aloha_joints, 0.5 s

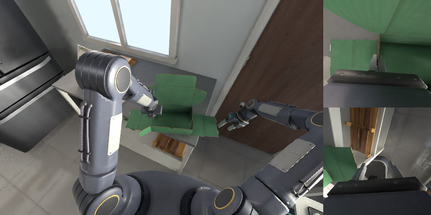R joints 36 51 19 81 -19 51 -14, 507 -325 -15, -1 34 -94, 3 -94 -34, 65. L joints -32 44 -26 111 -26 14 37, 501 125 45, 34 1 -94, 2 -100 0, 2. Torso joints 579. Base. Head 8 52. Camera 47 9 706, 61 9 -79, 14 -99 0
[-0.551, 0.775, -0.448, 1.929, -0.457, 0.248, 0.651, 0.02, 0.631, 0.884, 0.324, 1.422, -0.327, 0.897, -0.243, 0.59, 0.579, 0.000, 0.000, 0.000, 0.141, 0.906]

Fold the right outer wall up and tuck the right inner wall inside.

[-0.532, 0.782, -0.430, 1.921, -0.453, 0.258, 0.641, 0.00, 0.596, 0.871, 0.319, 1.454, -0.327, 0.876, -0.204, 0.59, 0.579, 0.000, 0.000, 0.000, 0.140, 0.905]
